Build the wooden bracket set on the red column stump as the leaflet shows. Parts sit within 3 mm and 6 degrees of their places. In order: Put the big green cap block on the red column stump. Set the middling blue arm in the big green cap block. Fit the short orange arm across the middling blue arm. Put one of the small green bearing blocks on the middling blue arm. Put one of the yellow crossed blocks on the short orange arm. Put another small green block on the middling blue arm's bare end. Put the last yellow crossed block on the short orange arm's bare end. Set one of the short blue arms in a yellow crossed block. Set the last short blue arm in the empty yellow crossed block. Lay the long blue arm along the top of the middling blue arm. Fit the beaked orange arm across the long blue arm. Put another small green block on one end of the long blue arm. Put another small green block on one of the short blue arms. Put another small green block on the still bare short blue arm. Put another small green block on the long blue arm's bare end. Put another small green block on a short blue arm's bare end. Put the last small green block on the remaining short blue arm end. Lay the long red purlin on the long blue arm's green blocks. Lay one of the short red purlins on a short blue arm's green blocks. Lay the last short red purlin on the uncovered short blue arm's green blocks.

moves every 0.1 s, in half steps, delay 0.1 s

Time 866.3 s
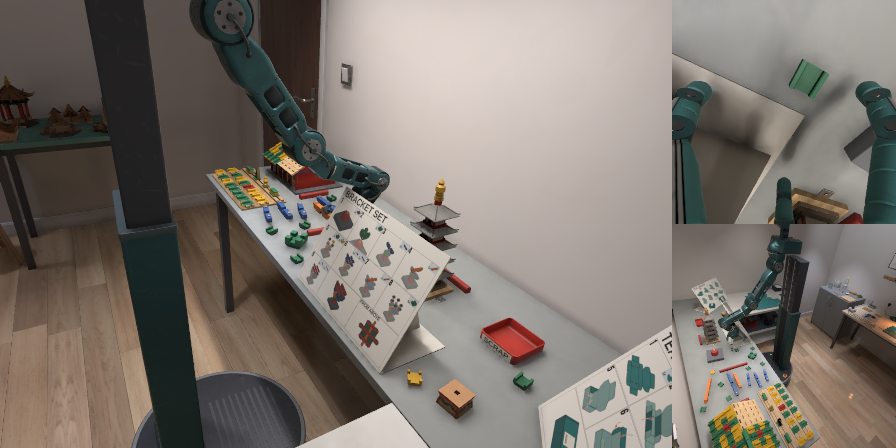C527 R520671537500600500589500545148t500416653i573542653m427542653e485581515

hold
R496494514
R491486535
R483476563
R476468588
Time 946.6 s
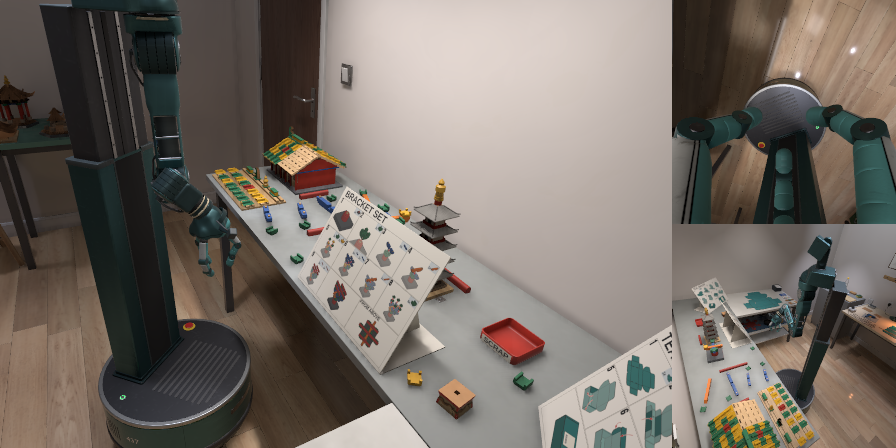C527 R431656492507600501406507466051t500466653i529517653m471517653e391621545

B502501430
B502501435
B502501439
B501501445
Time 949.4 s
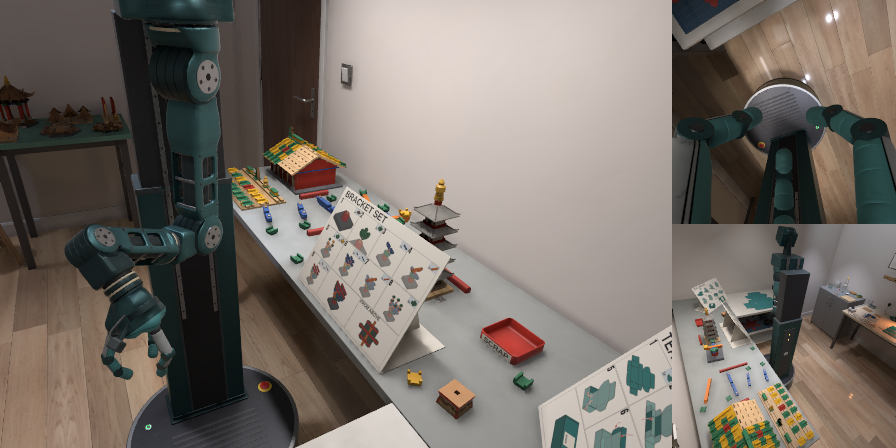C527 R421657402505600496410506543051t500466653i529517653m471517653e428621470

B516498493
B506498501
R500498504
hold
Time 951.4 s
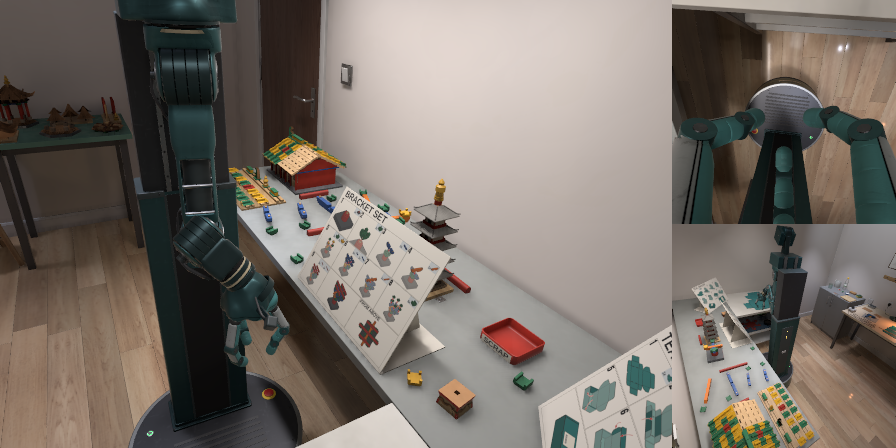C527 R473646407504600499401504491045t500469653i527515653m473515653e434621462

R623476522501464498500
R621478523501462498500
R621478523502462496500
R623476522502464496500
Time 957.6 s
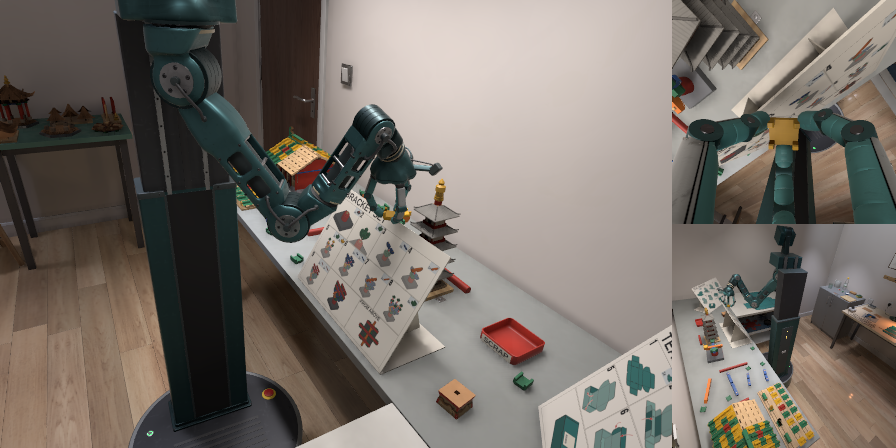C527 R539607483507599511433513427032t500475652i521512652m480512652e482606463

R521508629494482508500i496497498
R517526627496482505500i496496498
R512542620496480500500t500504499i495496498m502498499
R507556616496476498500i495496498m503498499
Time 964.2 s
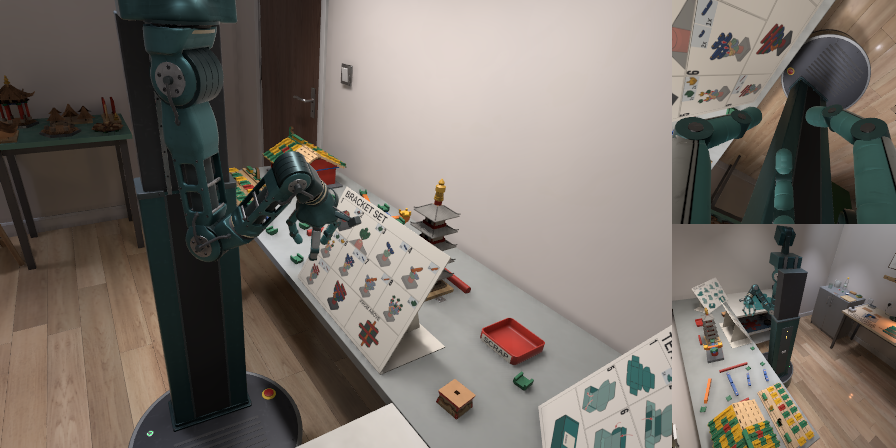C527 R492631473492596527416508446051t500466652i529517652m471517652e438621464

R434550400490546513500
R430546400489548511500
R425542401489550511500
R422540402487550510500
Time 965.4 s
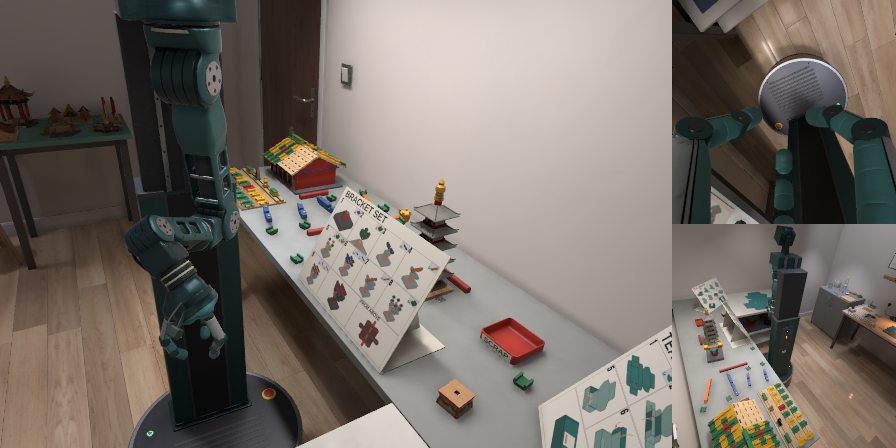C527 R440656414508600502416506553051t500466652i529517652m471517652e437619483

R449522467481532494500
R471512481490518498500
hold
hold
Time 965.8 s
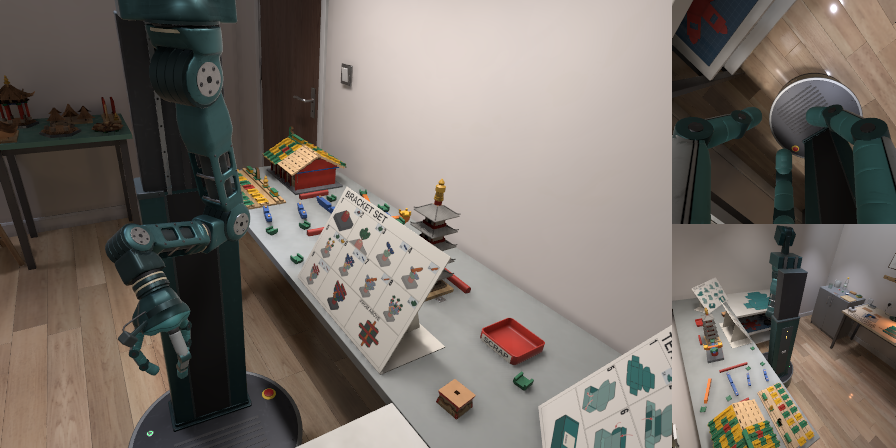C527 R430660408511599489429515568051t500466652i529517652m471517652e442619483

hold
B498500500
B491500500
B480500500
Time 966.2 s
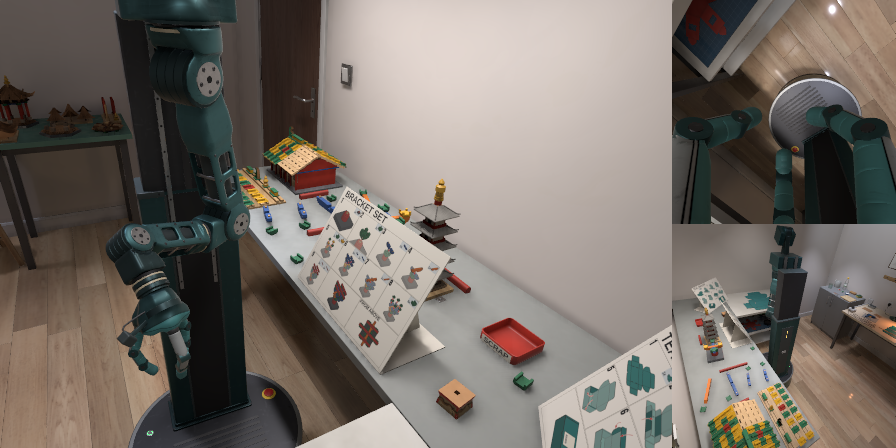C527 R430660408511599489429515568051t500466652i529517652m471517652e442619483

B469500500
B459500499
B451500499
B444500499
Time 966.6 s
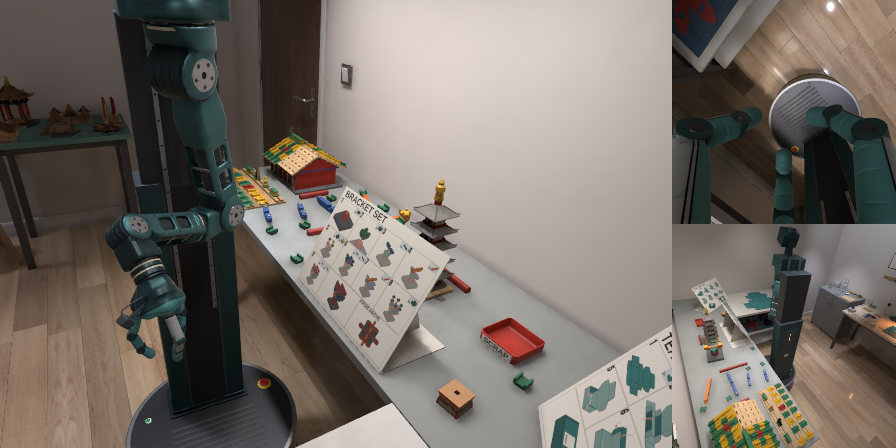C527 R425660419511599489429515568051t500466652i529517652m471517652e437619494

B439500499
B435500499
B434500500
B434500500
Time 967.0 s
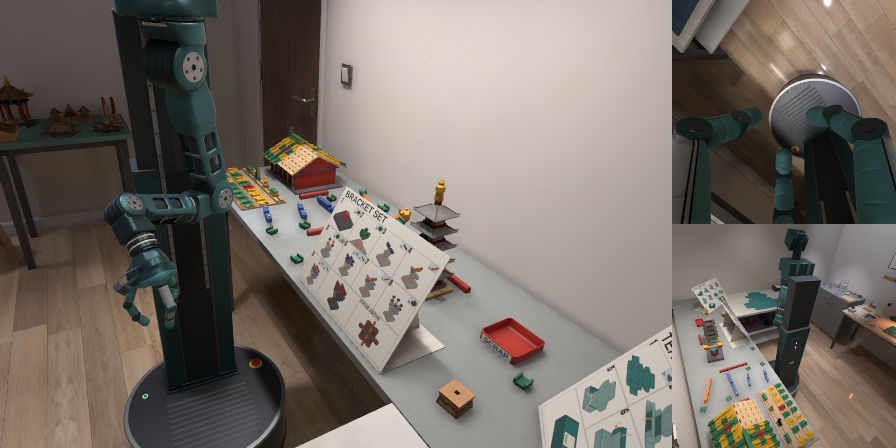C527 R411660446511599489429515568051t500466652i529517652m471517652e425619518

B436500499
B441500499
B447500500
B455500500
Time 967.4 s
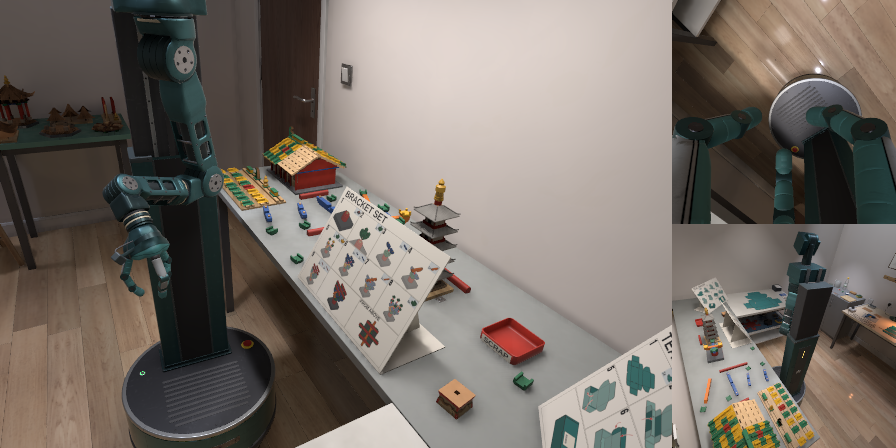C527 R400660469511599489429515569051t500466652i529517652m471517652e413619543

B464500500
B474500500
R502502496500500500500 B484500500
B493500501
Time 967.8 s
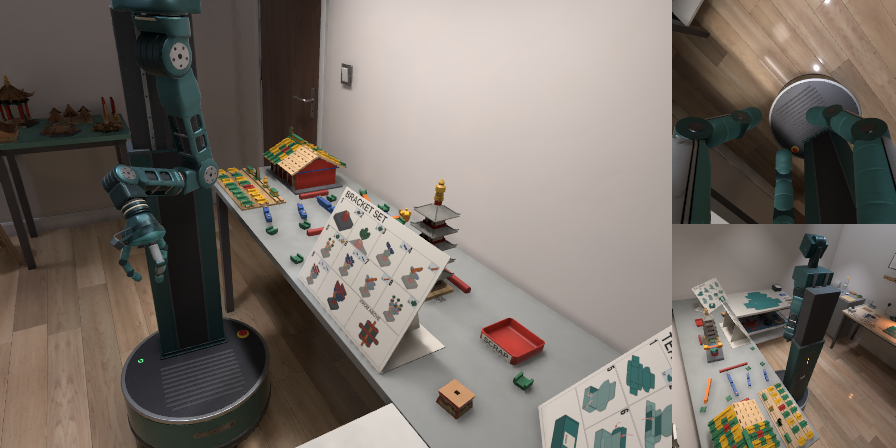C527 R393660484511599489429516568051t500466652i529517652m471517652e406619558

B494500505
B486500512
B474500521
B464499528
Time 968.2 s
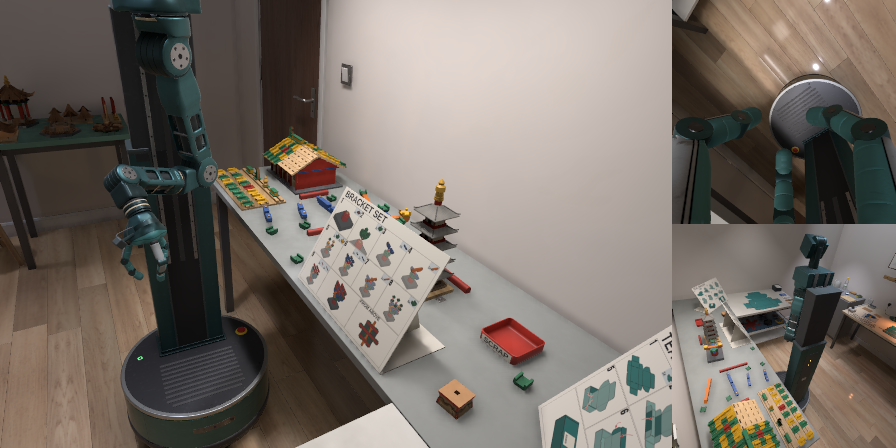C527 R393661487511599490427515567051t500466652i529517652m471517652e404619562

B456499535
B450498540
R500500500 B444498545
R501500498 B438497548
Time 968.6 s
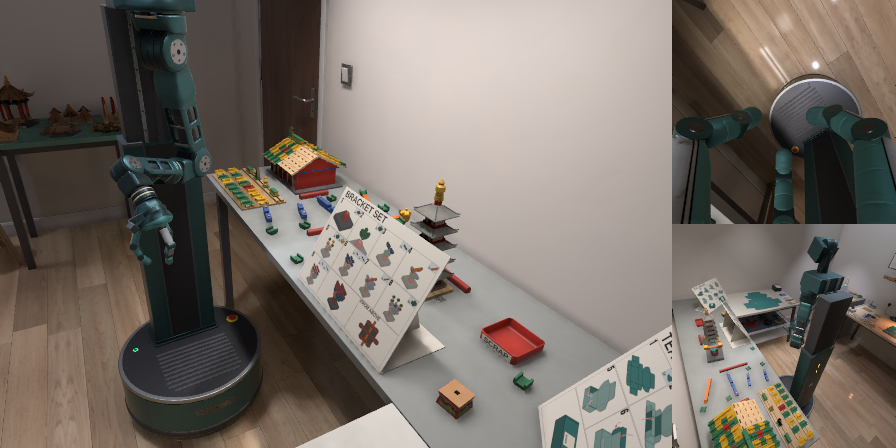C527 R391660507512599490420516558051t500466652i529517652m471517652e395619580

B435497551
R498498503 B433497552
B432497552
B433497552
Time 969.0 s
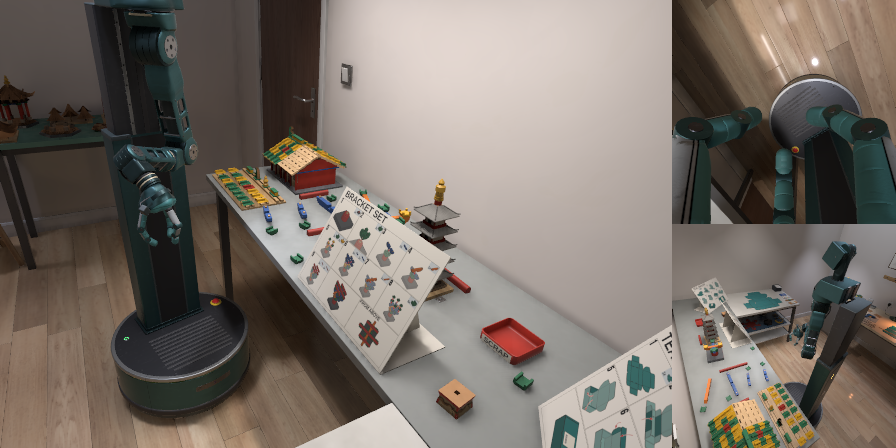C527 R386660530513599492413515547051t500466652i529517652m471517652e378619606

B436497551
B440497548
B445497543
B452498537
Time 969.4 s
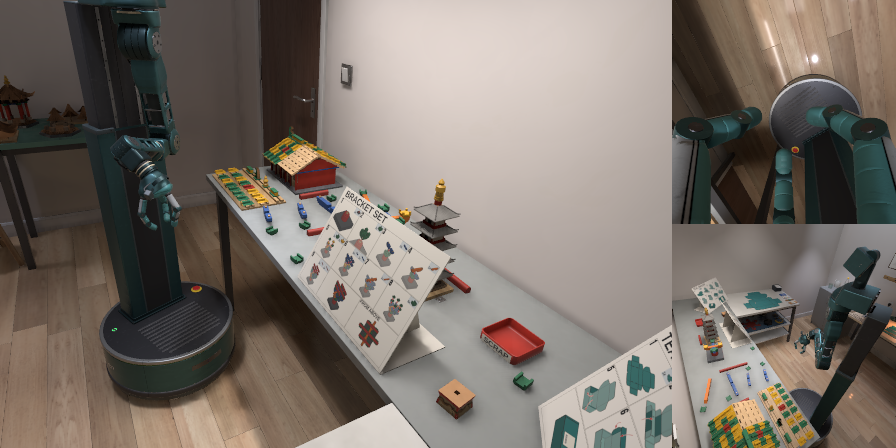C527 R375660558515599494406516531051t500466652i529517652m471517652e356619629

B459498530
B467499525
R502502496 B476499518
B486499510
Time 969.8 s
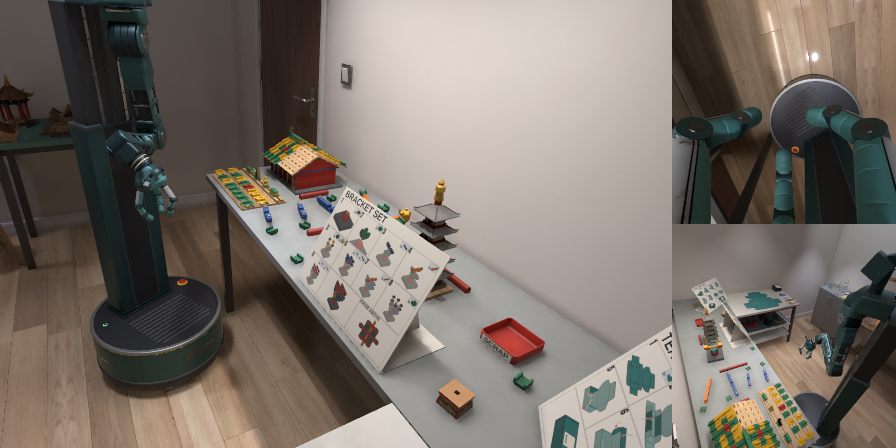C527 R367660571515599496404516522051t500466652i529517652m471517652e341619641

B496499504
B504499506
B509499515
B513500526
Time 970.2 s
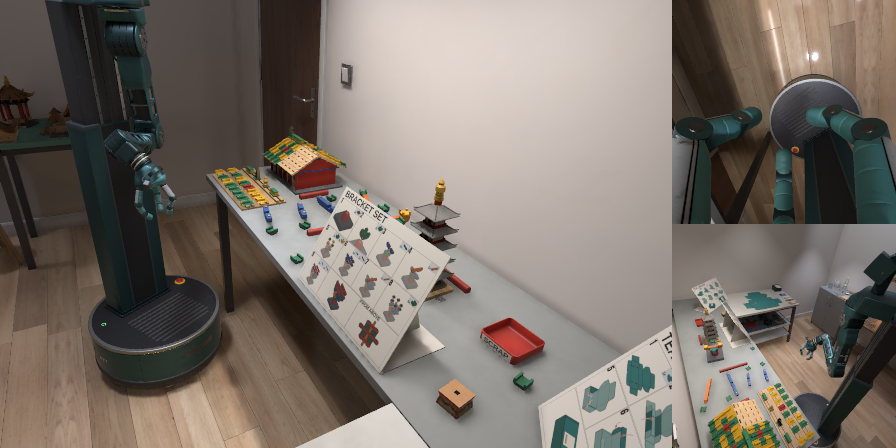C527 R367660573515599496403516521051t500466652i529517652m471517652e338619643

B517500535
B522500543
B526501551
B530501559
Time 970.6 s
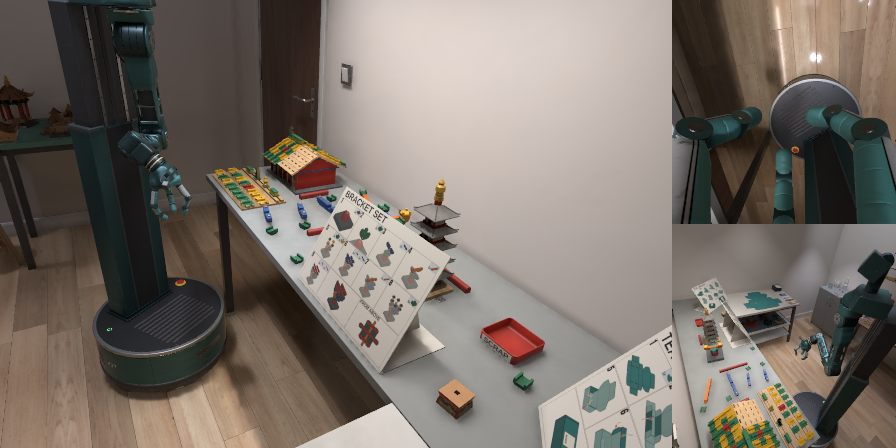C527 R380660573516599498402516511051t500466652i529517652m471517652e344619641

B534502565
R503500501 B537502571
B539503576
B541503579
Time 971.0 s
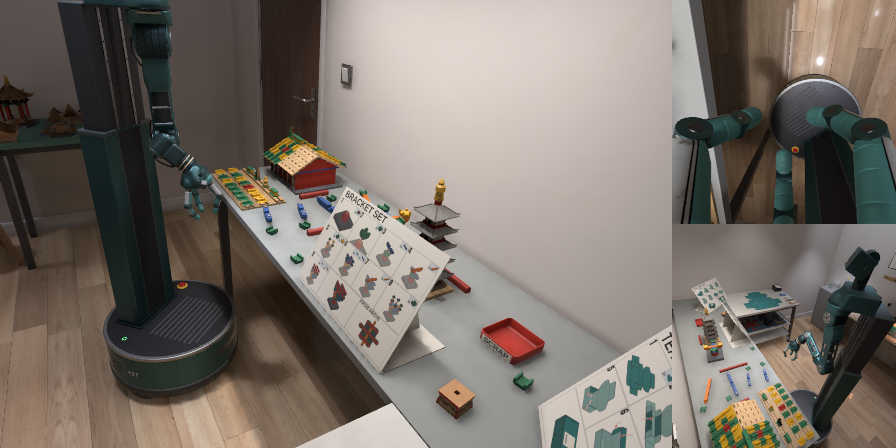C527 R401660577516599500401516495051t500466652i529517652m471517652e355619638

R501500502 B543504581
B545504583
B546504584
B545504583
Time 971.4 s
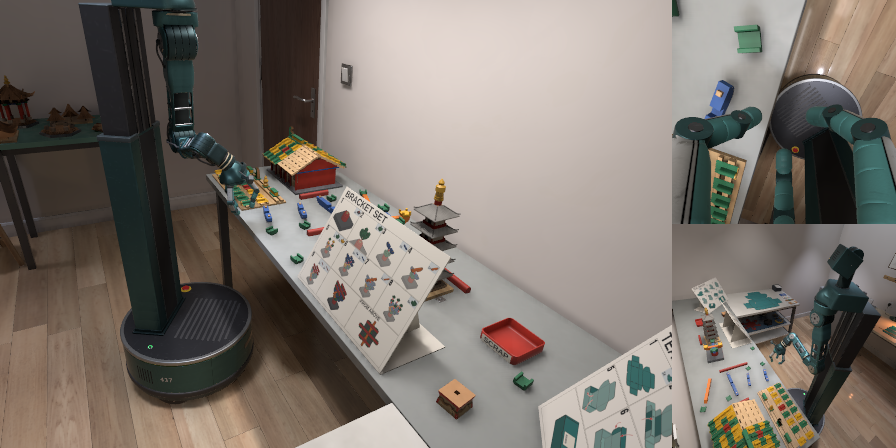C527 R433660592515599505406516468051t500466652i529517652m471517652e369619637

B545504582
B544504579
B542504576
B540504571
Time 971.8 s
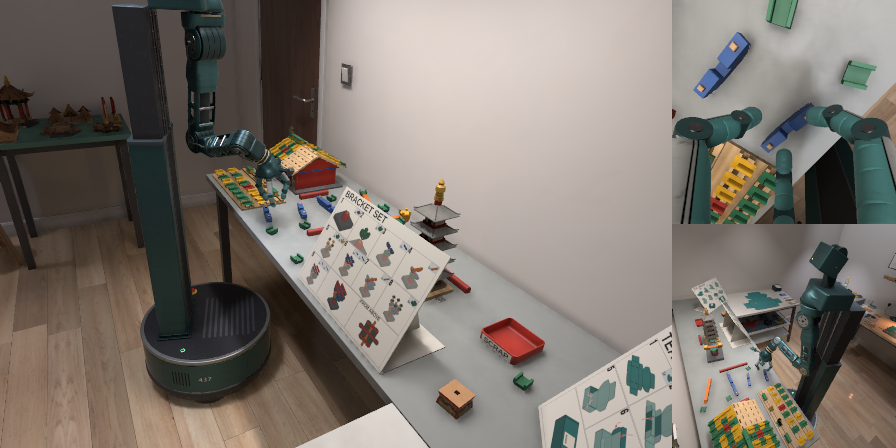C527 R457660612513599508417515446051t500466652i529517652m471517652e385619640

B537503565
B535503559
B531503554
B527502548
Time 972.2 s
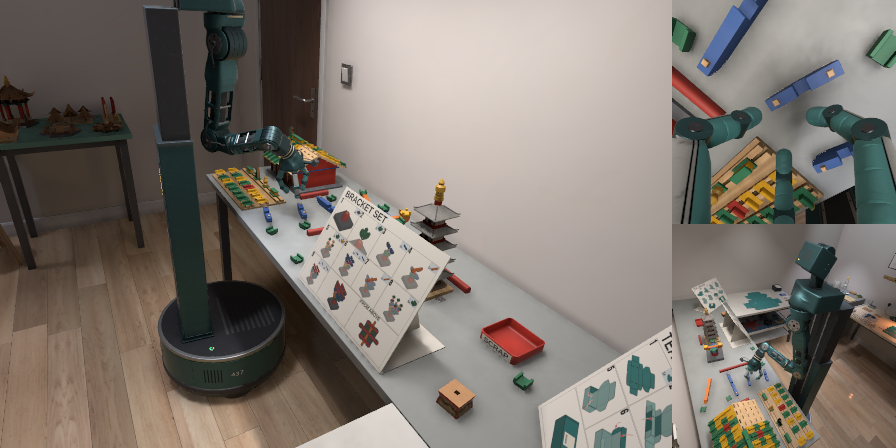C527 R473660633511599510430515430051t500466652i529517652m471517652e397619646

B523502539
B519502532
B514502524
R499500497 B509501515
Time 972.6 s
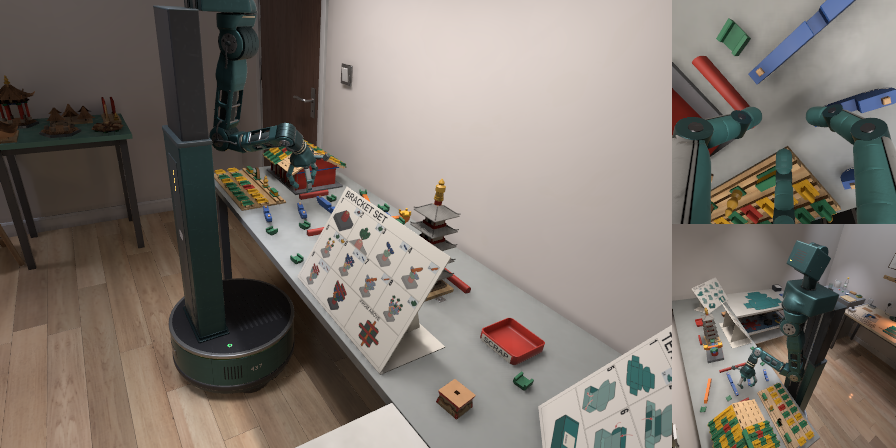C527 R480660645510599512438515423051t500466652i529517652m471517652e404619651

B504501508
hold
hold
R478500486499510502500 B500500500
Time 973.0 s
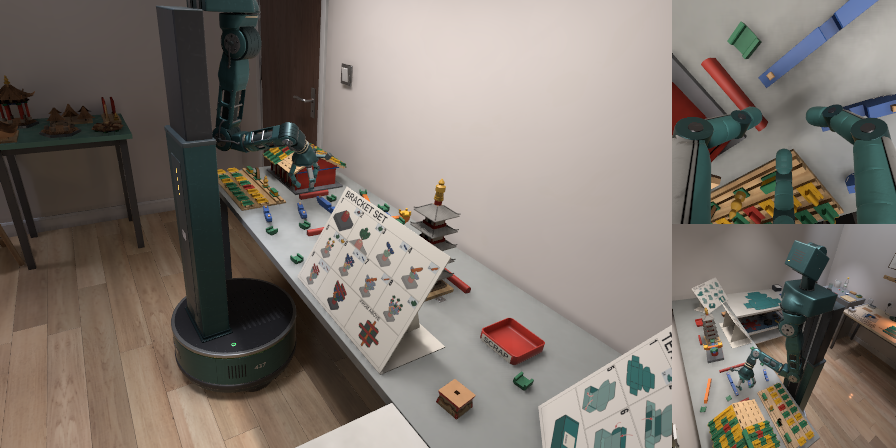C527 R482660648510599512440515422051t500466652i529517652m471517652e406619652

R457502471497520505500
R434504454497532510500
R416502441494540510500
R409502437494544510500
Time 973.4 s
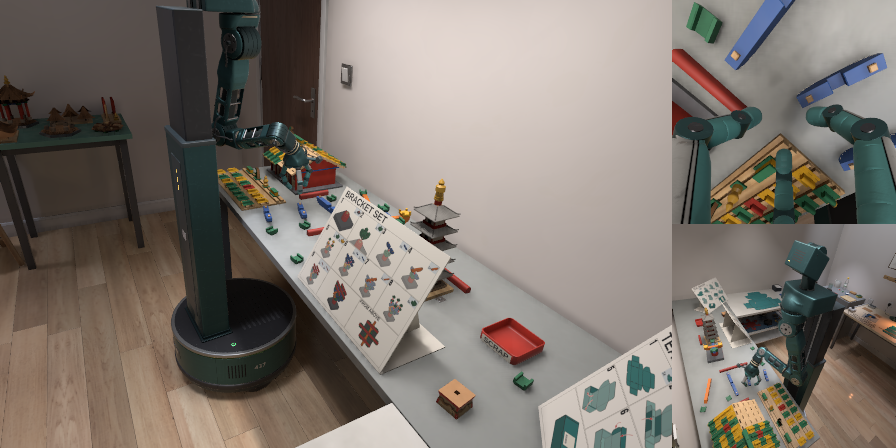C527 R474661641508599510429512431051t500466652i529517652m471517652e402617659

R411504438494542510500
R415504439492540509500
R419504441492540509500
R434512454493532508500
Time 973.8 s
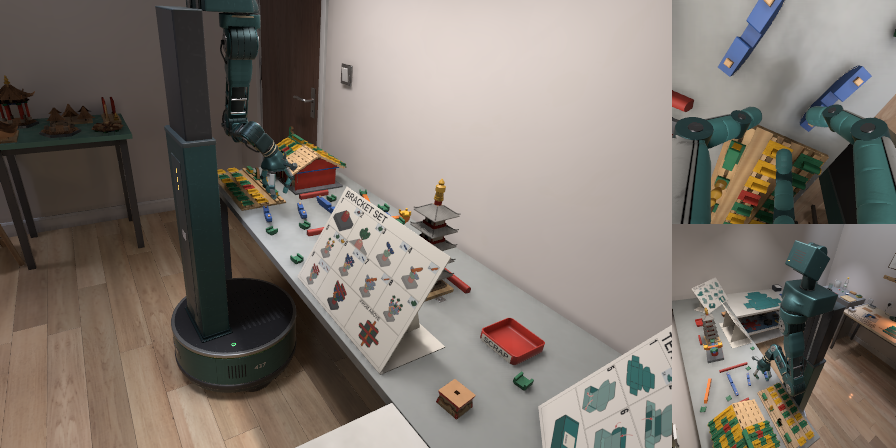C527 R452661626503600503408504460051t500466652i529517652m471517652e409613678

R460524473494518506500
R480524486497508505500
R491512495
hold
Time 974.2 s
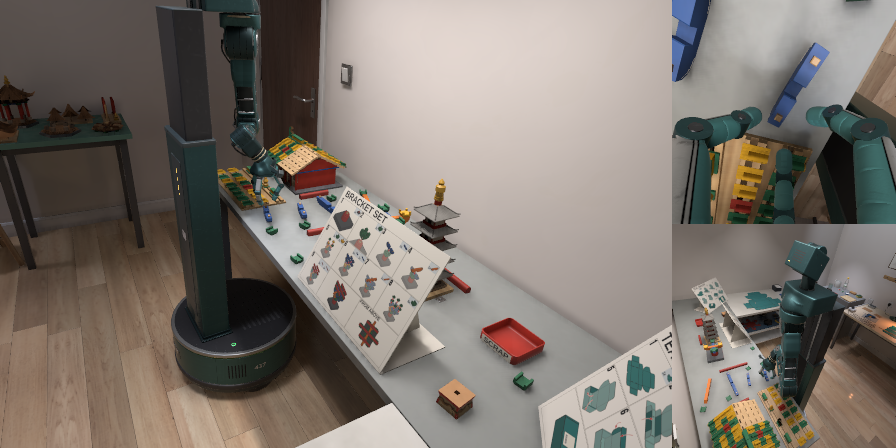C527 R444666621500600500404500472051t500466652i529517652m471517652e421613682

R500500500500500500500
hold
hold
R500508500
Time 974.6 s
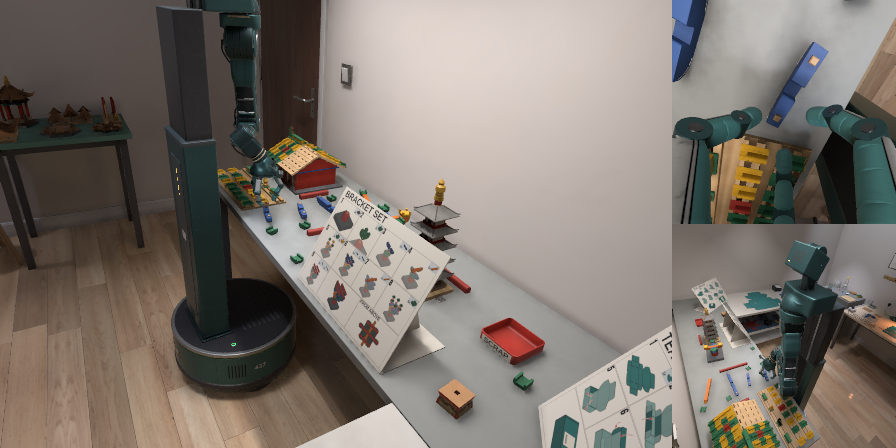C527 R444666621500600500404500472051t500466652i529517652m471517652e421613681

R500520500
R502530501
R500536500
R500534500
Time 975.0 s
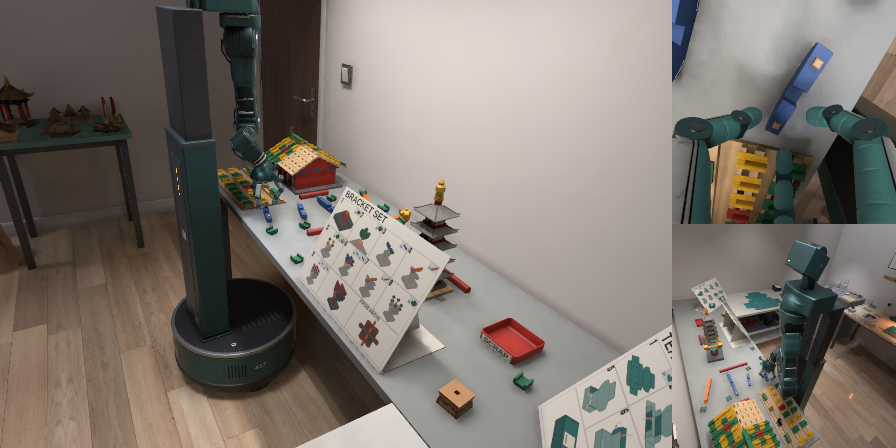C527 R444669621500600500404500472051t500466652i529517652m471517652e421613682

R500528500
R500520500
hold
hold
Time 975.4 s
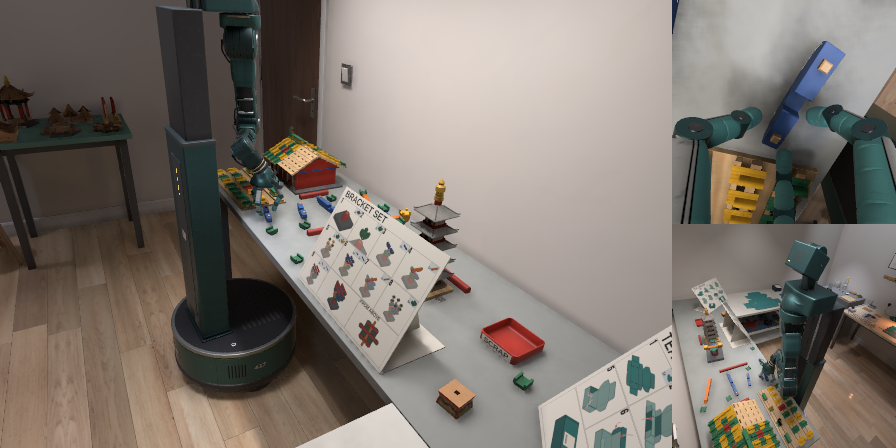C527 R444676621500600500404500472051t500466652i529517652m471517652e421613681

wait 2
Rt500503500i497498500m503499500
Rt500509500i492495500m507496500
Rt500512500i490494500m510494500
Rt500512500i489494500m510494500
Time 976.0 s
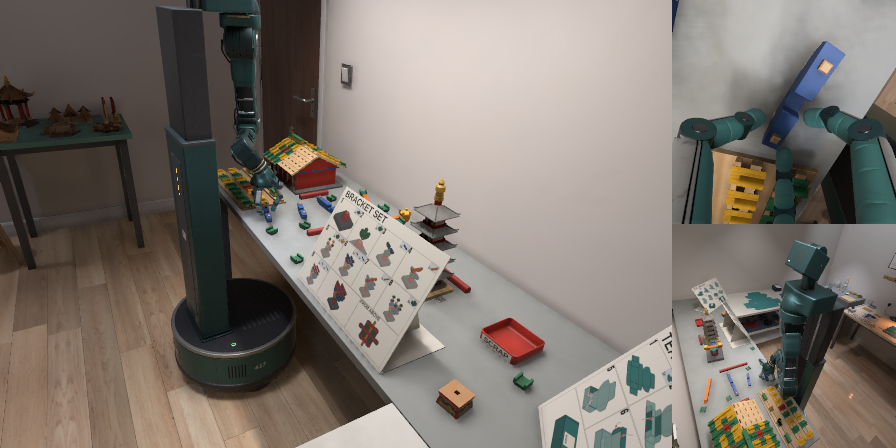C527 R444676621500600500404500472041t500471652i525515653m474515652e421613681

Rt500501499i498499499m502499499
Rt500504498i493496497m506496497
Rt500505498i493496497m506496497
hold
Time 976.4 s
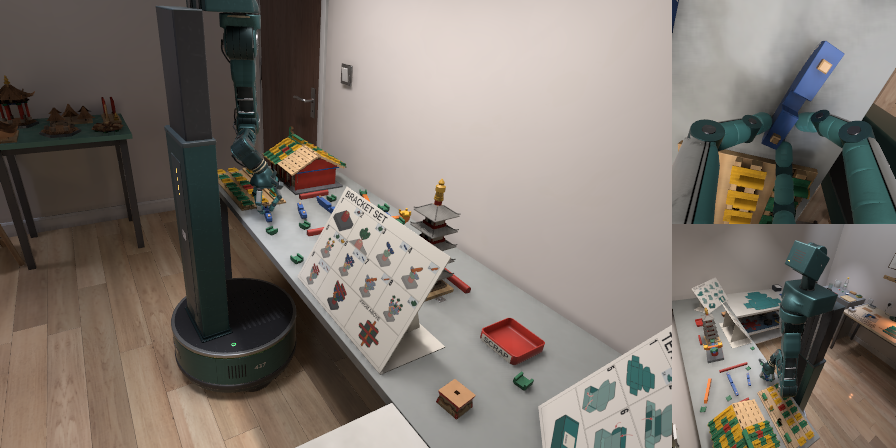C527 R444676621500600500404500472026t500478651i518510651m482511651e421613681

Ri496498499
Rt500506498m502499499
Ri498499499
R500496500
R503482499
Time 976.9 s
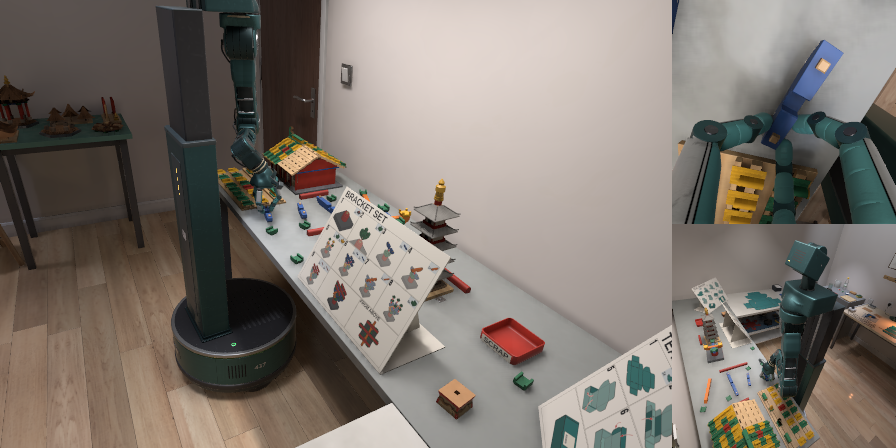C527 R444676621500600500404500472022t500478652i515509651m484509650e421613681

R506466497
R516460493
R530460487
R559462476i498498499m501498500
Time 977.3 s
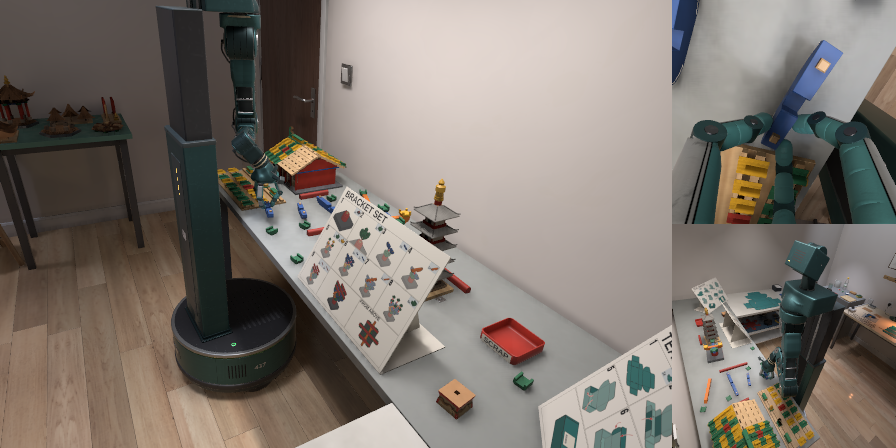C527 R446670620500600500404500472022t500478652i516509651m484509650e419613680

R587462468i498497499m501498500
R604458462501498498500i498497499m501498500
R612456460i499497499m501497500
R615456459501498498500i499497499m501497499
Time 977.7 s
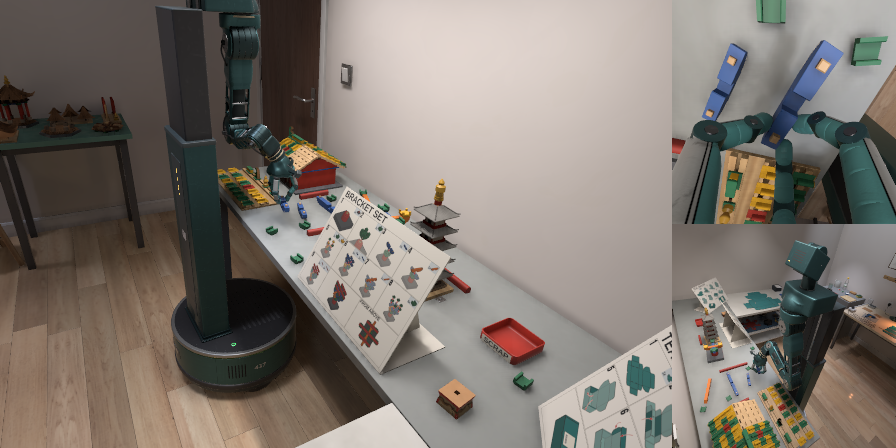C527 R463661614500600500404500471022t500478652i516509651m484509651e413618663

R614456461i499497499m501497499
R612456460500498496500i499497499m501497499
R612456460i499497499m500497500
R610456459501498498500i499497499m500497500
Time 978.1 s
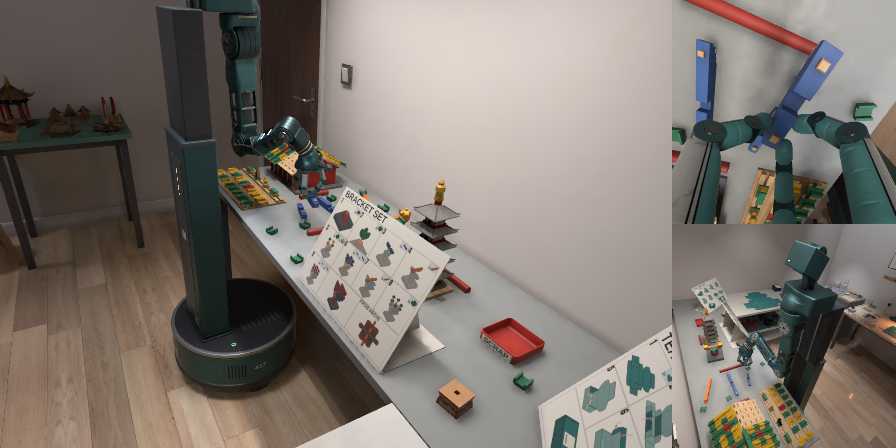C527 R485653606500600500405500470022t500478652i516509651m484509651e428621641

R613456458501498498500i499497499m500497499
R613456458i499497499m501497499
R612456460499498497500i499497499m500497499
R612456460i499497499m500497499
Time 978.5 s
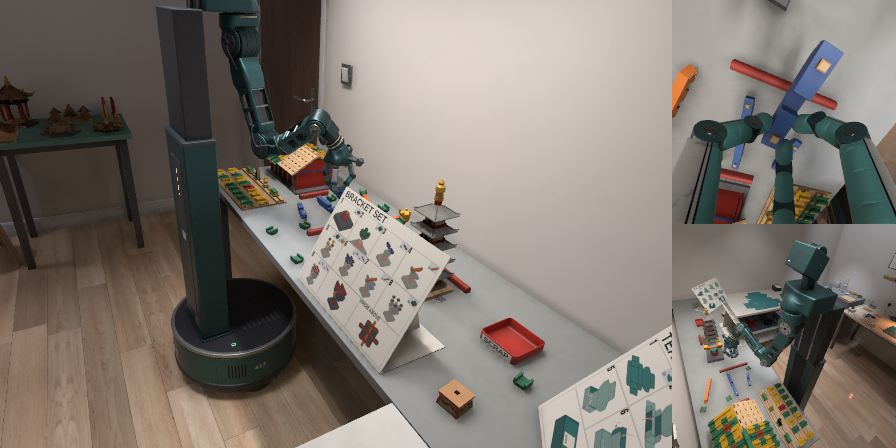C527 R513642596501600501405502469022t500478652i516509651m484509651e449615625

R612454460499498497500i500497499m500497499
R610454459i500497499m500497499
R610456459500498496500t500506497i500497499m500497499
R605460460i500497499m500497500
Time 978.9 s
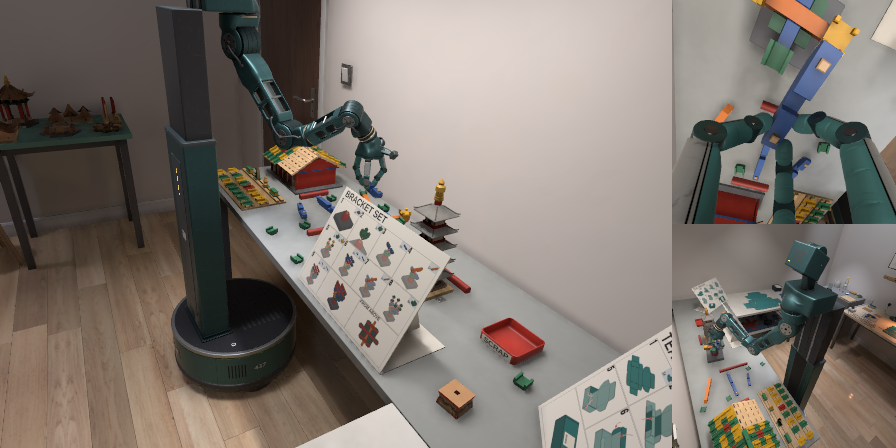C527 R538632587501600502406502467022t500478652i516509651m484509651e470601614

R593462465i500497499m500497500
R572470474t500506498i500497500m500497500
R548482481499498497500i500497500m500497500
R522492489i500497500m500497500
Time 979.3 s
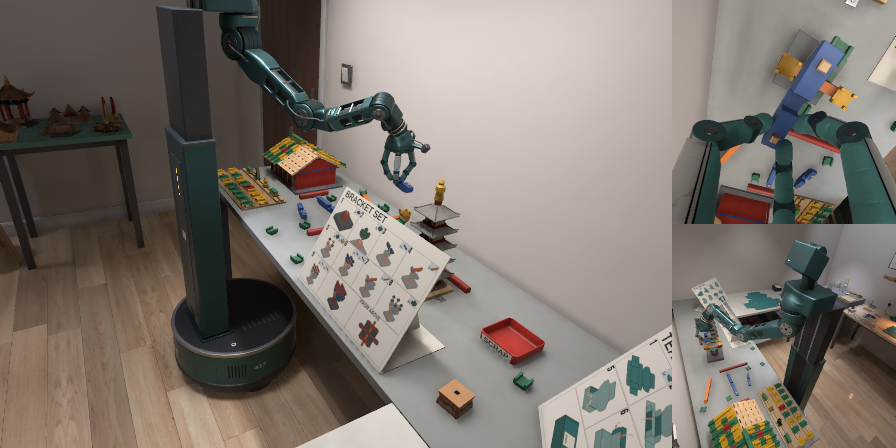C527 R558624580502600502406503467023t500479652i516509651m484509651e485582607

Ri500496499m500497499
Ri500496499m500497499
Ri500496499m500497499
R500502500i500497500m500497500
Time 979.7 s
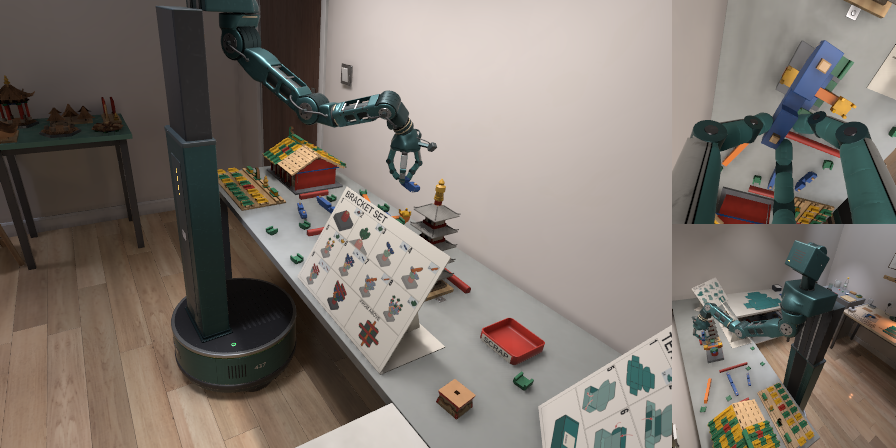C527 R561623579503600502406504466022t500479652i516509651m484509651e487579606

R500512500i500497500m500497500e500512500
R500528500i500497500m500497500e500528500
R500542500i500496499m500497499e500540500
R500550500i500496499m500497499e499544502
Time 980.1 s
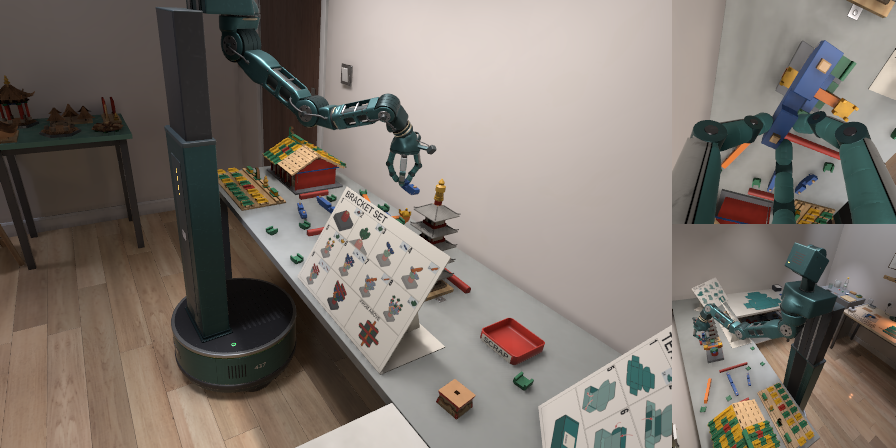C527 R561626579503600502406504466023t500479652i516509652m484509651e487582606

R500550500i500496499m500497500e499544502
R500544500i500496499m500497500e500542500
R500532500i500497499m500497499e500540500
R500518500i500497499m500497499e501532498
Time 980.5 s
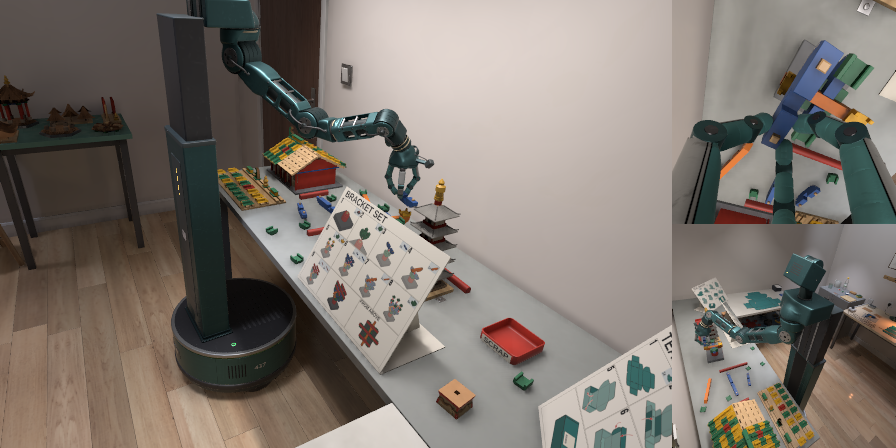C527 R561637578503600502406504466023t500479652i516509651m484510651e487591606

Ri500497499m500497499e500514500
Ri500497500m500497500
Ri500497500m500497500
Ri500496500m500497500
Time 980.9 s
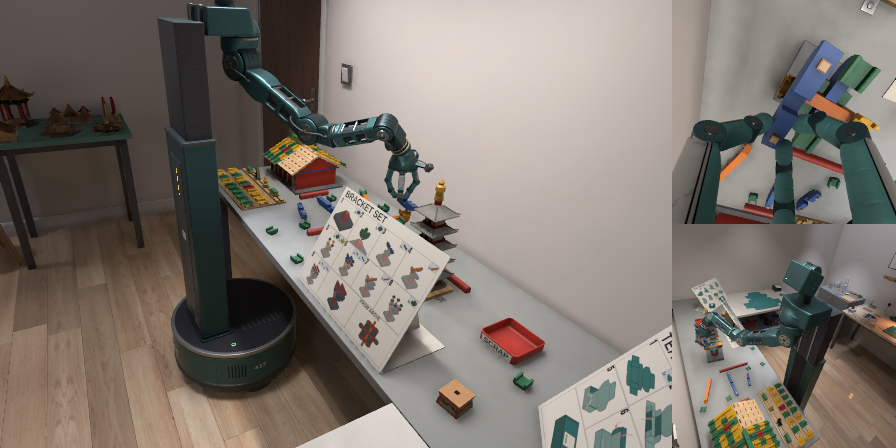C527 R561639578504600502406504466023t500479652i516509651m484509651e487595605

Ri500496499m500497499
R499504502i500496499m500497499
R499508502499500502500i500496499m500497500
R501510503498500503500i500496499m500497500
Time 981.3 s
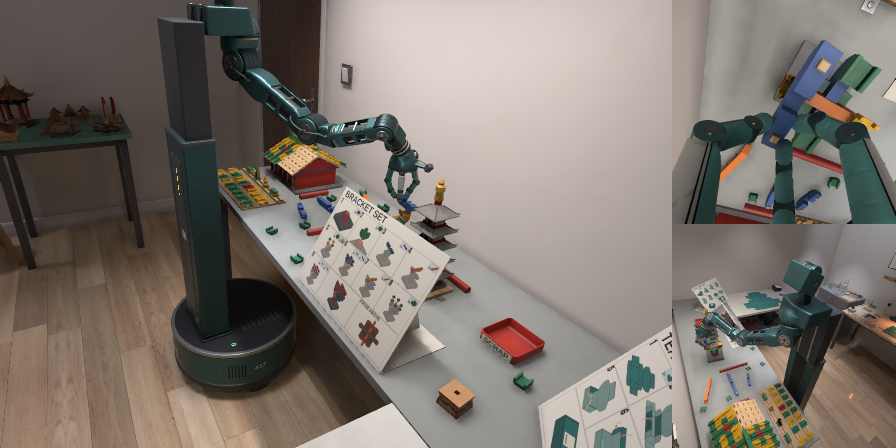C527 R561639579503600502406504466022t500479652i516509651m484509651e487595606

R502510501498500503500i500497499m500497499
R500508500i500497499m500497499
R500508500i500497499m500497499
R500508500i500496500m500497500
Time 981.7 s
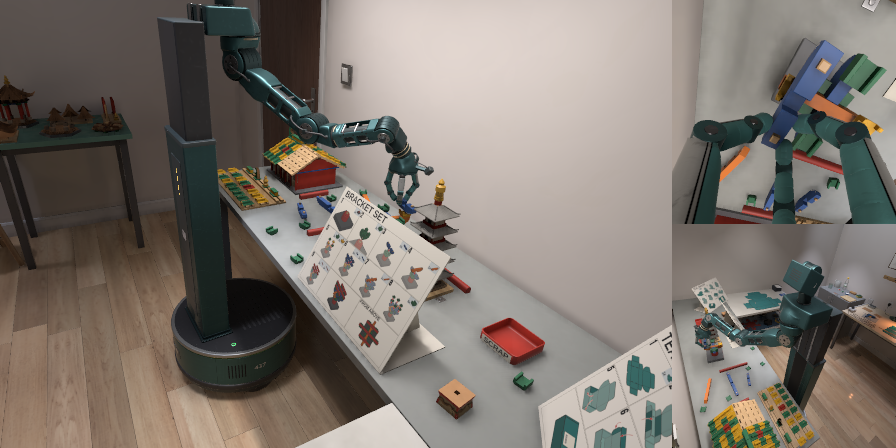C527 R561641579501600501406502466022t500479652i516509651m484509651e488595606

R499510502i500497500m500497500
R499510502i500496499m500497499
R500510500i500496499m500497499
Ri500496499m500497499
